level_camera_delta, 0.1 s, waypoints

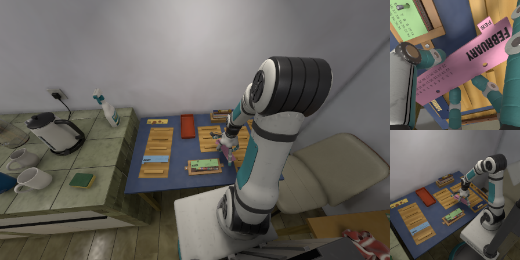R 191 731 454, 1 100 1, 93 -1 37, 50, tips 0 -33 147, 102 -33 139, 19 26 147, -19 27 146, -99 -32 141. Base. Camera 844, 0 77 64, 100 0 0

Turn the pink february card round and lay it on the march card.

R452500480500445500486t500505498i501499499m499496499r501497499l495498496 B500500500
